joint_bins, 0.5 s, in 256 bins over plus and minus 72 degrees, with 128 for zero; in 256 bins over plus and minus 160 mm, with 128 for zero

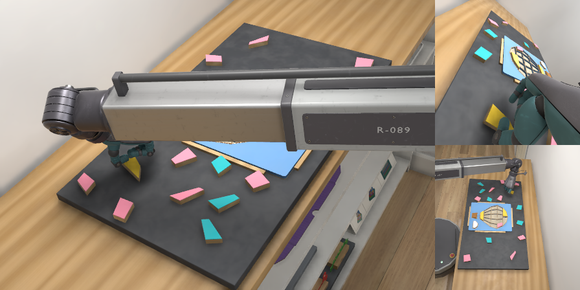R joints -11 84 281 -29 -109 129, 747 38 46, -1 -1 -100, -52 -85 1, 13, tips 17 25 104, 17 71 105, 6 36 86, -8 31 78, -18 32 70. Torso joints 680. Base. Camera 194 697 830, 35 -65 -68, -91 -40 -8

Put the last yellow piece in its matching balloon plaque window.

127 128 134 129 127 131 37 128 128 128 128 128 128 128 128 128 128 128 128 128 128 128 128 128 128 128
